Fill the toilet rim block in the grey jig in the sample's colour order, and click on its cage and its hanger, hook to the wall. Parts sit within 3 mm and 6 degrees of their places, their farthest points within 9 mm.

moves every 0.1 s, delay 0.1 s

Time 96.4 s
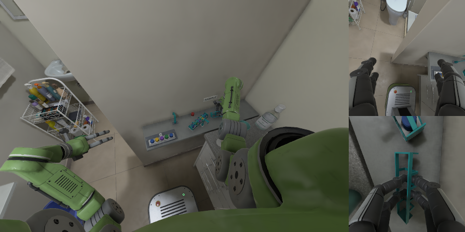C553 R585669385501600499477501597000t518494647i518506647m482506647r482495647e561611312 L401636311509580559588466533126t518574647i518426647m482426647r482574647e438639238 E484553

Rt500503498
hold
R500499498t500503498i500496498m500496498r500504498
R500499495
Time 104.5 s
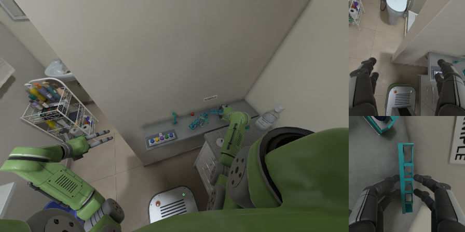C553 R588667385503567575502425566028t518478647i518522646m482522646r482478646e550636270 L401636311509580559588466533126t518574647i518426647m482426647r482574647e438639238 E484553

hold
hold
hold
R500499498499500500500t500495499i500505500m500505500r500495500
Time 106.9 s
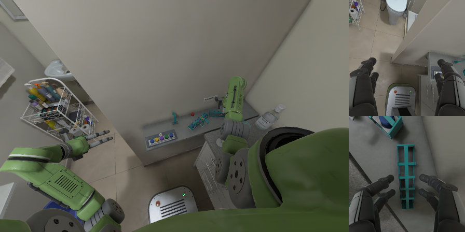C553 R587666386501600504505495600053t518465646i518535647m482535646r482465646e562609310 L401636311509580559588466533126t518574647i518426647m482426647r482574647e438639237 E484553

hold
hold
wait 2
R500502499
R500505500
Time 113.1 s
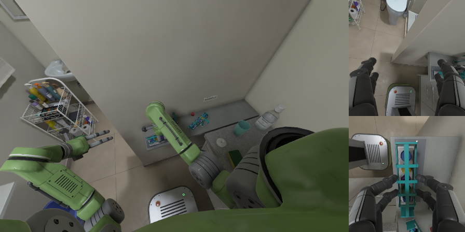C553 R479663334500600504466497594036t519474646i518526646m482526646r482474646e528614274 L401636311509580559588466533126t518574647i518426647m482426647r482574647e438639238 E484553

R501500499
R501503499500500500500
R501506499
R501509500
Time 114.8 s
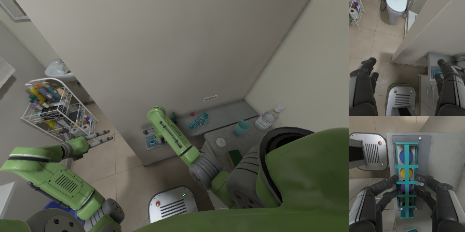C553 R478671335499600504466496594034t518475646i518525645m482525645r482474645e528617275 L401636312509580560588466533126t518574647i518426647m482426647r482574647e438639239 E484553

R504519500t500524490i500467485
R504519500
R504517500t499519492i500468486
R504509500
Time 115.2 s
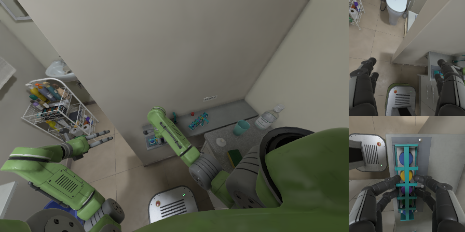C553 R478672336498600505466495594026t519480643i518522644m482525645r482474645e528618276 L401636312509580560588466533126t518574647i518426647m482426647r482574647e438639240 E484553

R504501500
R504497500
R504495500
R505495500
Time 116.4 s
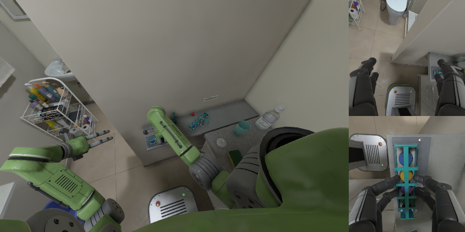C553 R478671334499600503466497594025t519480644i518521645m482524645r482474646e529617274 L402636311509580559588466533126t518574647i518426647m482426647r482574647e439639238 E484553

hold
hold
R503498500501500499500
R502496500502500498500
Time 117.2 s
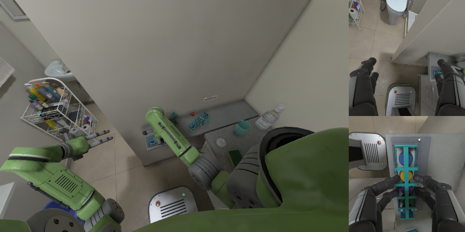C553 R478671334501600505466496594025t519480644i518521645m482524645r482474646e528617274 L402636311509580559588466533126t518574647i518426647m482426647r482574647e439639238 E484553

hold
R503499500
R503499500500500500500
hold
R503502500
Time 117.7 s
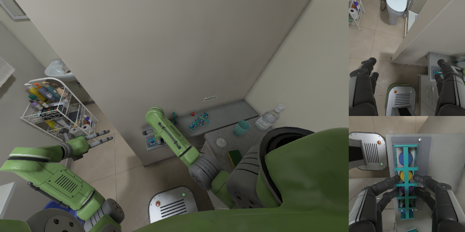C553 R478671334501600505466496594025t519480644i518521645m482524645r482474646e529617274 L402636311509580559588466533126t518574647i518426647m482426647r482574647e439639238 E484553

R503504500
R503504500
hold
hold
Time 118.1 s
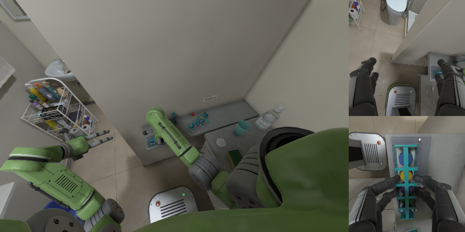C553 R478671335500600505466495594025t519480644i518521645m482524645r482474646e528617274 L402636312509580559588466533126t518574647i518426647m482426647r482574647e438639239 E484553

Rt500515495i500476490m500474490r500529489
Rt500505499i500491498m500491498r500510498
Rt500499500i500501500m500501500r500500501
Rt500498500m500501500r500499500
Rt500498500i500503500m500502500r500499500
Rt500497500i500503500r500499499
Rt500493501i500508501m500505500r500496499
Rt499489503i500510502r500495500
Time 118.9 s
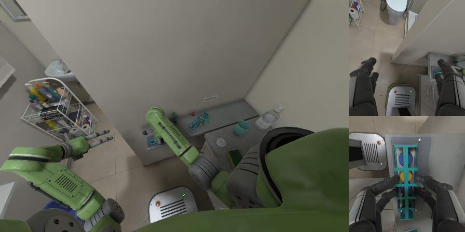C553 R478671335501600505466496594028t519479643i518523644m482527646r482470646e528617274 L402636312509580559588466533126t518574647i518426647m482426647r482574647e439639238 E484553

Rt499486504i500509502
Rt499485504i500504501m500502500r500499500
R504503498t499484504r500501500
R504498498t499484503
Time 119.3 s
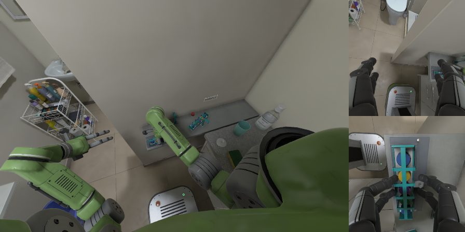C553 R478671335500600505467495594042t519474644i518533646m482531646r482466646e528617274 L402636311509580559588466533126t518574647i518426647m482426647r482574647e439639238 E484553

R503489498501500500500t499493501
R502480497501503502500t500504499
R502479496502506504500t501507499
R503483495503511507500e510503490
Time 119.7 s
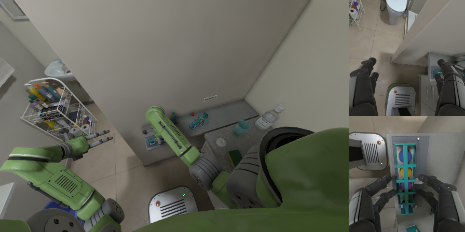C553 R478668334500600505468495595056t518461647i518533646m482531646r482467646e529616273 L401636311509580559588466533126t518574647i518426647m482426647r482574647e438639238 E484553

R505488495504514509500t500503500
R507492496504516510500
R507493500504516510500t500501500m500501500
R507495503504516510500
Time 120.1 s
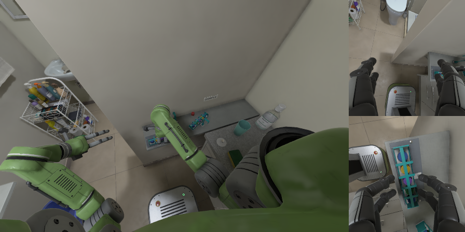C553 R480661333490599511486487598050t518467647i518533646m482531646r482467646e534616268 L402635311509580559588466533126t518574647i518426647m482426647r482574647e438639238 E484553

R507496506504516510500
R508496508505516510500
R509497510505516510500
R509497511505516510500
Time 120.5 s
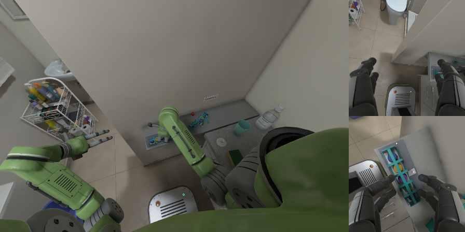C553 R482659336480596521511481598049t519467646i518533646m482532646r482467646e539618263 L401635312509580559588466533126t518574647i518426647m482426647r482574647e438639238 E484553

R509497512504516510500
R509497512504516510500
R509497512505516510500
R509498512505516510500
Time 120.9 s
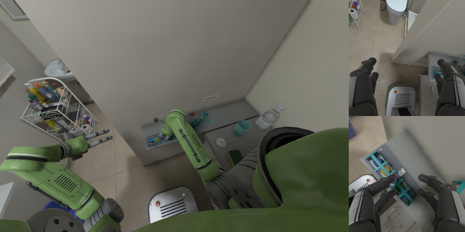C553 R485658340473592530533479592049t519467646i518533646m482532646r482467646e543620258 L401635312509580559588466533126t518574647i518426647m482426647r482574647e438639239 E484553

R509498512505516510500
R509498511505516510500
R509498511505516510500
R510498511505516510500
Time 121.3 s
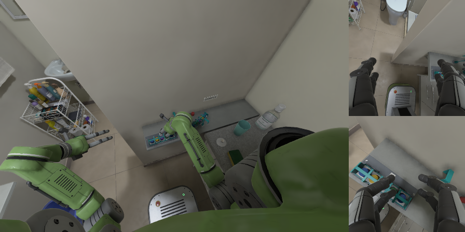C553 R488657346469585542556480581049t519467646i518533646m482532646r482467646e545622254 L401635312509580559588466533126t518574647i518426647m482426647r482574647e438639239 E484553

R510497511505516510500
R509498511505516510500
R509498512505516510500
R512498515505516510500
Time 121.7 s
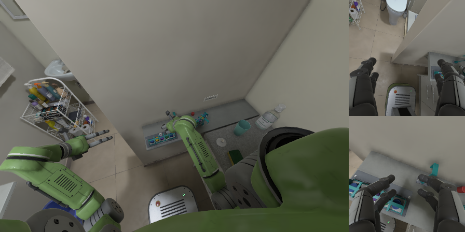C553 R492656352468576556577486562049t519467646i518533646m482532646r482467646e547624250 L401635312509580559588466533126t518574647i518426647m482426647r482574647e438639239 E484553

R515497520505516510500
R516497523504515510500
R515497523504514509500
R512497518503511507500
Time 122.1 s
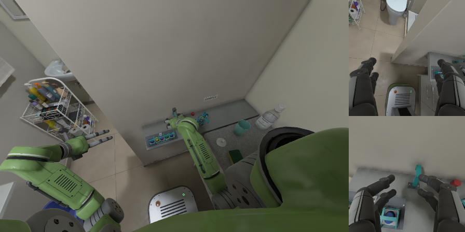C553 R497655360472568567590495543049t519467646i518533646m482532646r482467646e547625249 L401635312509580559588466533126t518574647i518426647m482426647r482574647e438639239 E484553

R508498511502507504500
R504498505
R502499501501501500500
hold
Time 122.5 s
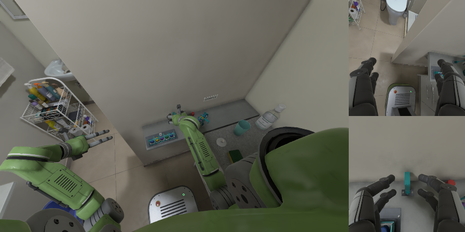C553 R501654366475564572595501533049t519467646i518533646m482532646r482467646e546626251 L401635312509580559588466533126t518574647i518426647m482426647r482574647e438639238 E484553

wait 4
R501500499
hold
R501500499
hold
hold
R500502503t500505500i500495500m500495500r500505500e499495501 Le504495498
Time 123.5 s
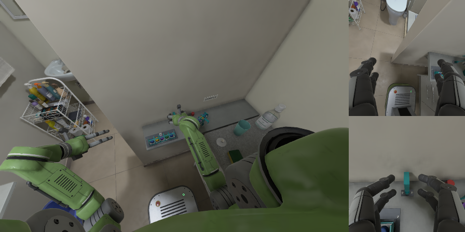C553 R501655366475564573595500532049t519467646i518533646m482532646r482467646e546626251 L401635312509580559588466533126t518574647i518426647m482426647r482574647e438639239 E484553

R499504506501500501500m500491500r500510500e498496504
R498505508t500505500m500496500r500504500e498499505
R499505507501500501500t500505500i500495500m500496500r500504500e498503505
R499502504t500505500i500495500m500497500r500503500e499502504
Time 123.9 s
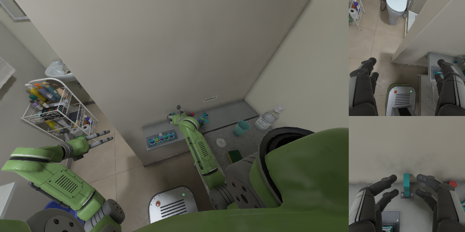C553 R501657368475564573595501532041t519472647i518529646m482527646r482473646e545627252 L401637312509580559588466533126t518574647i518426647m482426647r482574647e439639238 E484553

Rt500501500i500499500m500500501r500501500
R500499499t500507498i500490498m500490498r500510498
Rt500501500i500498500m500499500r500501500
Rt500506499i500492498m500492498r500508498
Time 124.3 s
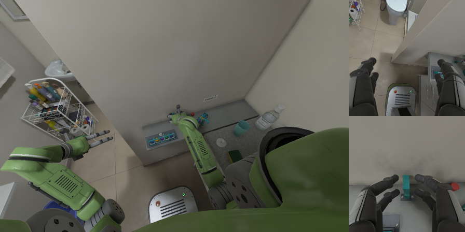C553 R500658370474563573595501532032t519476646i518524646m482524646r482477646e545627253 L401636311509580559588466533126t518574647i518426647m482426647r482574647e439639238 E484553

Rt500498501i500502501m500503501r500497501
Rt500501501i500499501m500500501r500500501
Rt500503501i500498502m500498502r500502502
Ri500496501r500503501
Rt500505500i500495500m500495500r500505500
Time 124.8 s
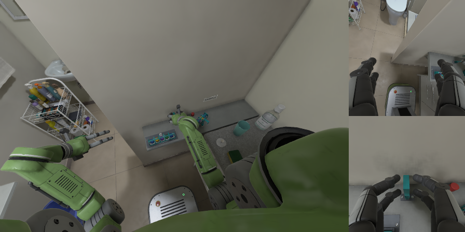C553 R500658370474563573595501532024t519480647i518520647m482521646r482479646e545627253 L401636312509580559588466533126t518574647i518426647m482426647r482574647e439639238 E484553

Rt500505500i500494500m500494500r500506500
Rt500505500i500494500m500494500
Rt500505500i500494500m500494500r500505500
Rt500505500i500494500m500494500r500506500
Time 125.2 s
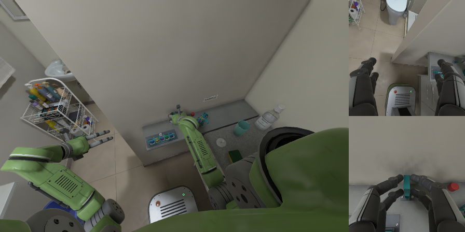C553 R500658370474563573595501532011t519486647i518514647m482514647r482485647e545627253 L401636312509580559588466533126t518574647i518426647m482426647r482574647e439639238 E484553

Rt500505500i500494499m500499499r500501499
Rt500505500i500494500
R501499499i500498500m500496499r500504499
R501495500t500503498i500495497m500490497r500509497
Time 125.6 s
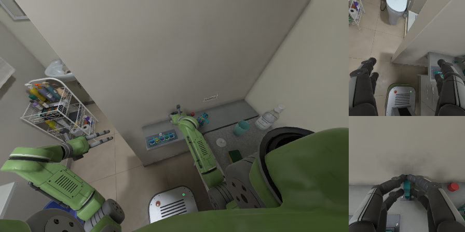C553 R500658370474563573595501532000t519492647i518508647m482514648r482486647e545627253 L401636312509580559588466533126t518574647i518426647m482426647r482574647e439639238 E484553

R501491500t500506496i500490494m500485495r500514495
R500488499t500507495i500487493m500483492r500517493
R500488499t500501499i500497498m500492497r500508497
R500491499i500497499
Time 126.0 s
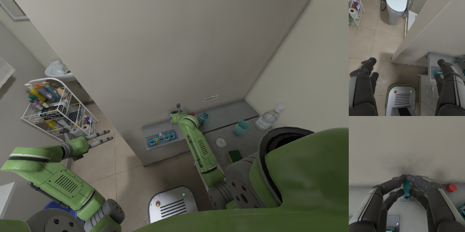C553 R500655370474563573595501532000t519494646i518505645m482512647r482487647e545627253 L401636312509580559588466533126t518574647i518426647m482426647r482574647e439639238 E484553

R501495499
Ri500497499
hold
R500499499
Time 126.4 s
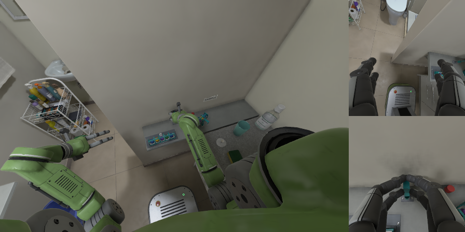C553 R500653370474563573595501532000t519493646i518506646m482512647r482487647e545626254 L401636312509580559588466533126t518574647i518426647m482426647r482574647e439639238 E484553

R496497494
R490495488501501500500
R480492477
R470489467502502500500
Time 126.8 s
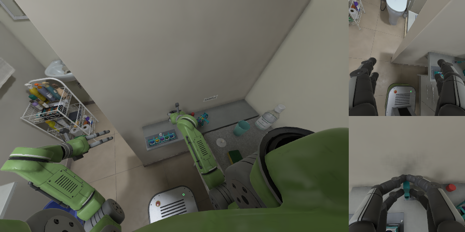C553 R497652367475563574595501531000t519493646i518506646m482512647r482487647e545626252 L401636311509580559588466533126t518574647i518426647m482426647r482574647e439639238 E484553

R464488460502502501500
R463490459503502501500
R465497462502502501500
R470506467502502501500
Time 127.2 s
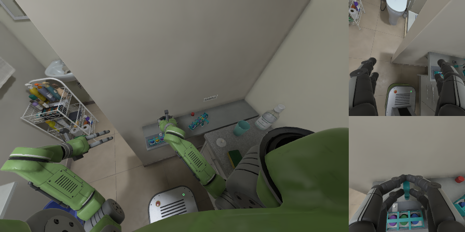C553 R483648352477560577596500529000t519493646i518506646m482512647r482487647e550625250 L401636312509580559588466533126t518574647i518426647m482426647r482574647e439639238 E484553

R481512479
R492515491501500500500
R498511498
hold
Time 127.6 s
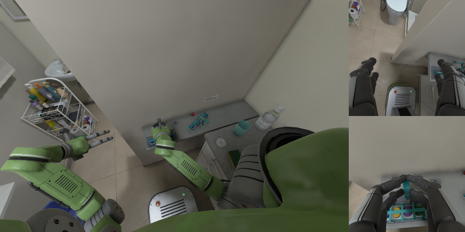C553 R476652344478558578596500527000t519493646i518506646m482512647r482487647e552626251 L401636312509580559588466533126t518574647i518426647m482426647r482574647e439639238 E484553

R501500499
hold
hold
R501502499499500500500
R501504500
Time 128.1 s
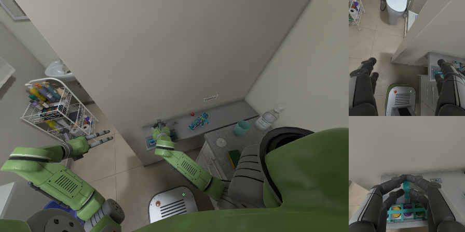C553 R476653344478558578596500527000t519493646i518506646m482512647r482487647e552626251 L401636312509580559588466533126t518574647i518426647m482426647r482574647e439639238 E484553

R501506500499499500500
R500507499
R500507499
R501506499
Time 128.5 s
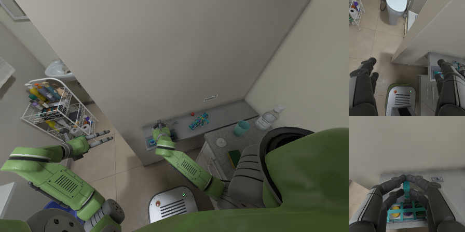C553 R476656344477559577596500528000t519493646i518506646m482512647r482487647e552627251 L401636312509580559588466533126t518574647i518426647m482426647r482574647e439639238 E484553

R501504499
hold
hold
hold
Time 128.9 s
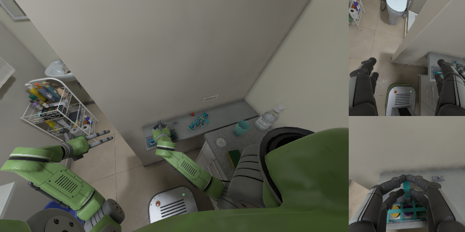C553 R476657344477559577596500528000t519493646i518506646m482512647r482487647e552627251 L401636312509580559588466533126t518574647i518426647m482426647r482574647e439639238 E484553

R501503499
R501507499
R501511498
R502515498t500505498i500493497m500488495r500512496
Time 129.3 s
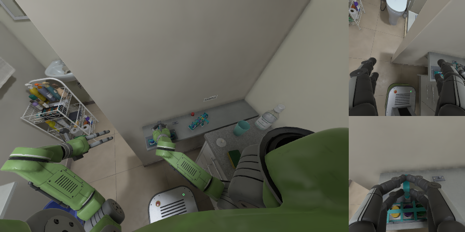C553 R476658345477559578596501528000t519493646i518506646m482512647r482487647e552627251 L401636312509580559588466533126t518574647i518426647m482426647r482574647e439639238 E484553

R502519497t500508497i500488495m500483493r500517494
R502521497
R502521498m500484493
R502520498r500516493
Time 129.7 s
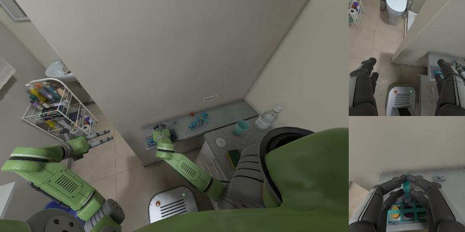C553 R475658345476556579596501528000t519494646i518506645m482512647r482487647e552628251 L401636312509580560588466533126t518574647i518426647m482426647r482574647e438639239 E484553

R502514498
R502508499
R502504500
R501501500
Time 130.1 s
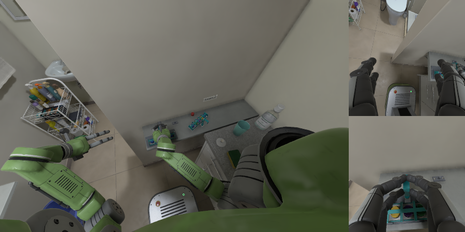C553 R475658345476557579596501528000t519494646i518506645m482512647r482487647e552628251 L401636312509580560588466533126t518574647i518426647m482426647r482574647e438639239 E484553

Ri500489495
hold
hold
hold
hold
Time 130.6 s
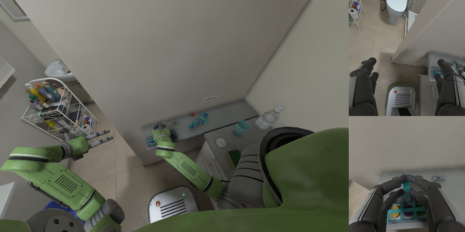C553 R476658344477559577596501528000t519494646i518505645m482512647r482487647e552627251 L401636312509580559588466533126t518574647i518426647m482426647r482574647e438639238 E484553

Rt500501498i500495497m500490495r500511495
Rt500492500i500507500m500501498r500500498
Rt500486501i500515501m500508500r500493499
R501501499t500487501i500516502m500509500r500492500
Ri500517503m500509501r500492501
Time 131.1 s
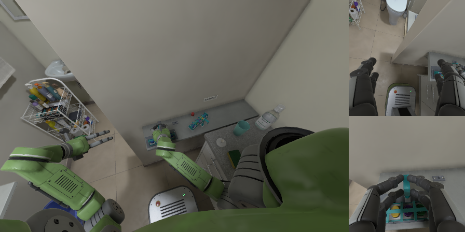C553 R476658344477559577596501528005t519487646i518508644m482514646r482485646e552627251 L401636312509580559588466533126t518574647i518426647m482426647r482574647e439639238 E484553

Ri500507501m500504500r500496500
Ri500502500r500499500
R501498499i500499500
R502495497
